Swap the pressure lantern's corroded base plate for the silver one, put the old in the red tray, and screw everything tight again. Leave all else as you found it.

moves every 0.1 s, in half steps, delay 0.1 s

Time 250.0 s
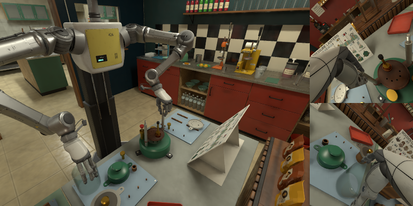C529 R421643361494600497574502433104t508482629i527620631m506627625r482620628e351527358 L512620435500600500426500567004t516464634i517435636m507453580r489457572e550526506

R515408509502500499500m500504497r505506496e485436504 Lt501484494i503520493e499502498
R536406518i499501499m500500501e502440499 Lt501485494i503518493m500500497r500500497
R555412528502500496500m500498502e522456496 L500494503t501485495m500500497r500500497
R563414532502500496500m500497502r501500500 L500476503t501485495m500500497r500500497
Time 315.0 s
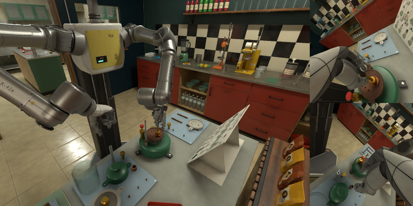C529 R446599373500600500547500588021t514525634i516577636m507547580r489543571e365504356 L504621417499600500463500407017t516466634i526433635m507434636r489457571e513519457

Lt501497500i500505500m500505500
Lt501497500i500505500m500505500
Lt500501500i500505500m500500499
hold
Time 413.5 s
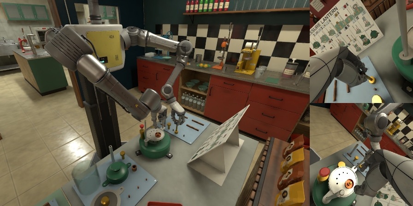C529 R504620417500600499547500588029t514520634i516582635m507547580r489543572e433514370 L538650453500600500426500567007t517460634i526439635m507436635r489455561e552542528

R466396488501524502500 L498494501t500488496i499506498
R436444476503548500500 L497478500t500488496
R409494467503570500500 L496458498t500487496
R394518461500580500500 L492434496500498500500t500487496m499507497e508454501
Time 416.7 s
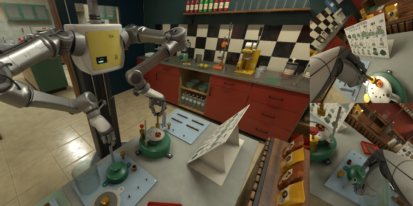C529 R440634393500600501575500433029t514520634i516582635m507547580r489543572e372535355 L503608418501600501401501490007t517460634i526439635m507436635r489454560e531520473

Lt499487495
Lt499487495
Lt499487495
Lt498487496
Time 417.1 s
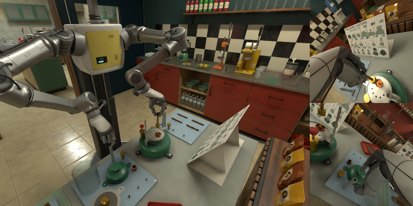C529 R440634393500600501575500433029t514520634i516582635m507547580r489543572e372535355 L503608418501600501401501490006t517460634i526439635m507436635r489454560e531520473

Lt498487496
Lt498487496
Lt498487496
Lt498487495
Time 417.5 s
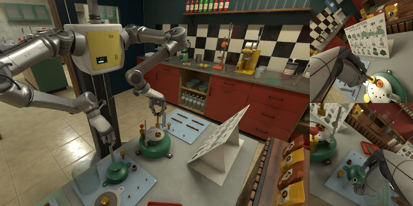C529 R440634393500600501575500433029t514520634i516582635m507547580r489543572e372535355 L503608418501600501401501490007t517460634i526439635m507436635r489454560e531520473

R500504503t501503500i500497500 L501506504t498487495
R502520503t501505500i500496500 L502520503498500501500t498487495
R502530503497502500500i500496500 L502532503t498487496
R502532503t501504500i500496500 L502538503t498488496e495524496
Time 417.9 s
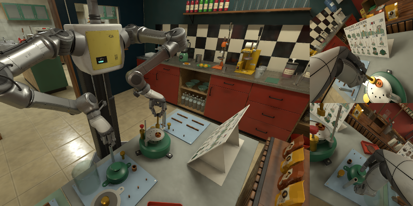C529 R440636393500600501575500433026t514522634i517580635m507547580r489543572e373536355 L504610418501600500401501490006t517460634i526439635m507436635r489454560e531522473

R501530502t501503500i500496500 L501536504t498488496e494524495
R500526503t501503500i500496500 L501528504t498487496e496522498
R498518504 L500520503t498487496e500514500
Rt500507499i500493499m500500498r500500498e504504499 L500514500t498487496
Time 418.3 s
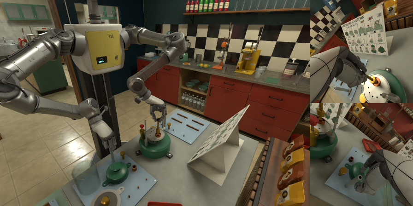C529 R441643393500600500574499433019t515526634i517575635m507547580r489543572e375542356 L504618418500600500401500490007t517460634i526439635m507436635r489454560e530527473

Rt500501500i499499500m499500500r500500499 L500512500t498487495
Rt500502500i500497500m499500500 Lt498487496
Rt500498501i500502501m500500501r500500501 Lt498487496
Ri500501500 L500500503t497490497
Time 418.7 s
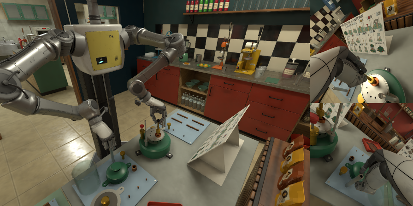C529 R440644393501600499574499433014t515530634i516572635m506547580r489543570e375543356 L504621417500600500401500490002t517458633i525441635m507438635r489454560e530528472

Lt496492497i499504499m500506497
Lt496491497m500507497
Lt496491497
R498498501 L497496502t496491497
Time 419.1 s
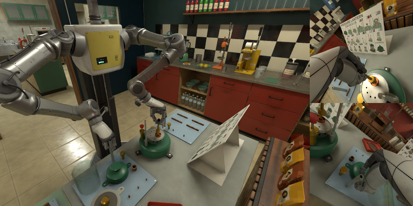C529 R440644393501600500574499433016t515528634i517573635m507547580r489543571e375543356 L504621417500600500401500490001t517457633i525441635m507439634r489454560e530528472

R498498501 Lt496491497
Lt496490497
Lt496490497
Lt496490497
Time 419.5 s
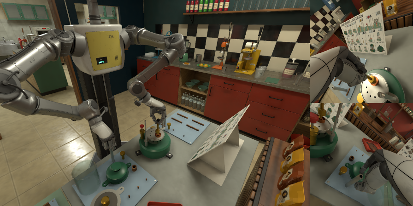C529 R440644393501600500574499433016t515528634i517573635m507547580r489543571e375543356 L504621417500600500401500490001t517457634i525442635m507439635r489454560e530528472

Lt496491496
L502500506t495491496
L505500509t495491496
L505502509t495491497
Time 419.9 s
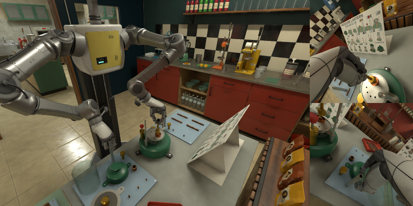C529 R440644393501600500574499433016t515528634i517573635m507547580r489543571e375543356 L504621417500600500401500490001t517457633i525442635m507439635r489454560e530528472

L502504506t495491497
L501502504t495491497
Lt495490497
Lt495490497
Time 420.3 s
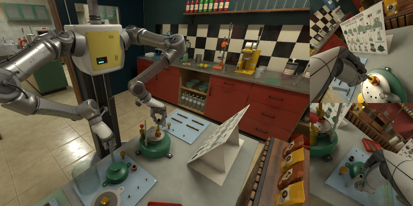C529 R440644393501600500574499433016t515528634i517573635m507547580r489543571e375543356 L505622418500600500401500490001t517457633i525442635m507439635r489454560e530529473

Lt495490497i500503499
Lt495490496
Lt495490496
Lt495491496
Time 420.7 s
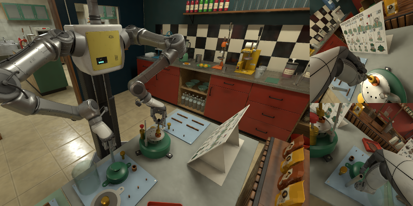C529 R440644393501600500574499433016t515528634i517573635m507547580r489543571e375543356 L505622418500600500401500490000t517457634i526442635m507439635r489454560e530529473

Lt495491496
L501498502t495491497
Lt495490497
Lt495490497
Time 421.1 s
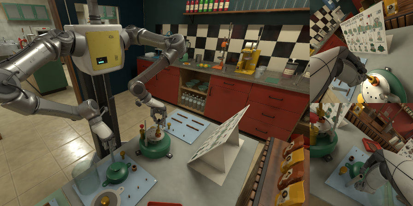C529 R440644393501600500574499433016t515528634i517573635m507547580r489543571e375543356 L505622418500600500401500490001t517457633i526442635m507439635r489454560e530529473

Lt495490496
L499498506t495490496
L499500506t495490496
Lt495490496
L500502503t495490496
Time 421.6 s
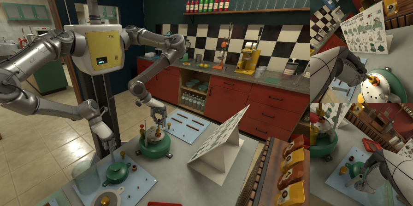C529 R440644393501600500574499433016t515528634i517573635m507547580r489543571e375543356 L505622418500600500401500490000t517457633i526442635m507439635r489454560e530529473

L500504503t495490496m499507496
L500504503t495490497
Lt495490497
Lt495490497
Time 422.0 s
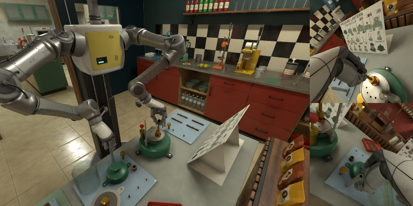C529 R440644393501600500574499433016t515528634i517573635m507547580r489543571e375543356 L505623418500600500401500490000t517457633i526442635m507439634r489454560e530530473

Lt495490497
Lt495491496
Lt495491496
Lt495491496
L498500501t495490497
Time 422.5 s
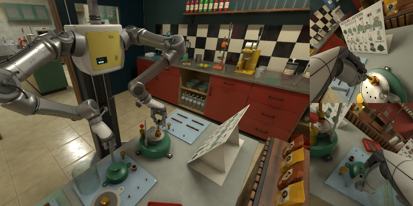C529 R440644393501600500574499433016t515528634i517573635m507547580r489543571e375543356 L505623418500600500401500490000t517457633i526442635m507439634r489454560e530530473

L497500500t495490497
L494500499t495490497
L494500499t495490496
L498500501t495487495m500502500
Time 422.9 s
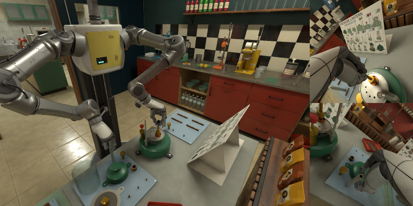C529 R440644393501600500574499433016t515528634i517573635m507547580r489543571e375543356 L504624417500600500401500490001t517459634i526442635m507442633r489454560e529530472

L498500501t495488496
Lt495489496i499504499
Lt495490496
Lt495490496m500503499
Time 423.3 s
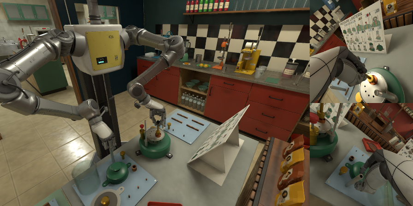C529 R440644393501600499574499433016t515528634i517573635m507547580r489543571e375543356 L503624417500600500401500490000t517457633i526441635m507442633r489454560e529531472

Lt495489496i498505498
L500500503498510501500t495490496
L500500503498532501500t495490496
L501498504500558500500t495490496e520476520
L501498504500582500500t495489496
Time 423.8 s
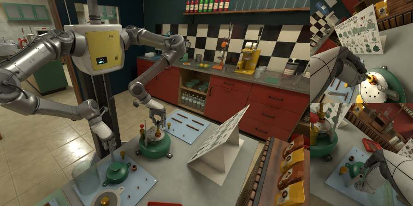C529 R440644393501600500574499433016t515528634i517573635m507547580r489543571e375543356 L503624417500600500400500507000t517457633i525441635m507442633r489454560e530530473

L501498504498598501500t495490496e539460543
L501498504498606501500t495489496
L502498503498606501500t495489497e545464561
L502498503498606501500t495489496
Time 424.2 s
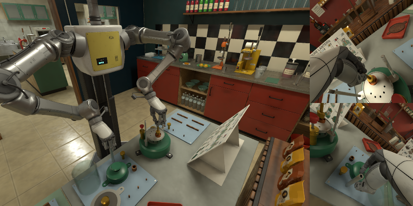C529 R440644393501600499574499433016t515528634i517573635m507547580r489543571e375543356 L504624418501600500431500572000t517457633i525441635m506443633r489454560e538522482

L502498503498606501500t495489496e532472558
L502498503500604503500t495488496
L501498502501604502500t495489496
L503498500500606500500t495489496
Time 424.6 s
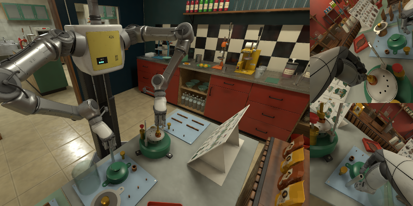C529 R440644393500600499574499433016t515528634i517573635m507547580r489543571e375543356 L504624418501600500504500600000t517457634i525441635m506443633r489454560e545515494

L503498500500606503500t495489496
L503498500500604503500t495489496
L502498499501604502500t495489496
L502500499501604502500t495489496
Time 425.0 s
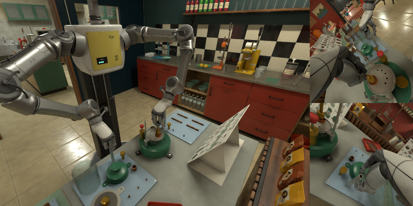C529 R440644393500600499574499433016t515528634i517573635m507547580r489543571e375543356 L505624418501600499575500567000t517457633i525441635m507443633r489454560e546518496

L500500497501606502500t495490496
L499498498502606499500t495490496
L499498498502604499500t495490496
L499498498502604499500t495490497
